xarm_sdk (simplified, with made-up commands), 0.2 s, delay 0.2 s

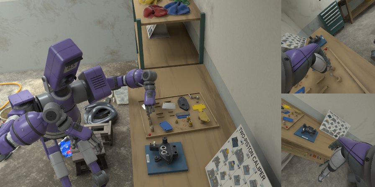R 481 -54 1089, 0 1 -100, 67 74 1, 96, tips 15 -12 123, 21 106 124, 4 106 125, -13 107 122. L 220 439 874, 7 -5 -100, -81 58 -8, 0, tips 15 -39 124, 16 -55 126, 6 -44 72, -10 -40 64. Base. Camera 1479 -371 2014, -71 43 -55, 56 83 -7
right.set_servo_cartesian([481.4, -54.4, 1089.2, 179.7, -0.2, 137.6])
right.set_gripper_position(850)
right.move_thumb(15.0, -12.0, 123.1)
right.move_index(21.1, 105.6, 124.2)
right.move_middle(4.0, 106.3, 125.3)
right.move_ring(-12.5, 106.7, 121.6)
left.set_servo_cartesian([219.7, 438.7, 874.5, -175.3, -0.1, -125.9])
left.set_gripper_position(0)
left.move_thumb(14.8, -38.5, 124.3)
left.move_index(16.1, -55.1, 125.7)
left.move_middle(6.3, -43.6, 72.5)
left.move_ring(-10.0, -40.3, 64.5)
base.move(0.0, 0.0, 0.0)

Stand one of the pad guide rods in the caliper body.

left.set_servo_cartesian([219.6, 438.7, 893.1, -175.3, -0.1, -125.9])
left.move_thumb(15.8, -47.0, 122.5)
left.move_index(17.1, -46.1, 123.9)
left.move_middle(6.3, -43.6, 68.4)
left.move_ring(-10.0, -40.3, 60.0)
base.move(0.0, -0.1, 0.0)
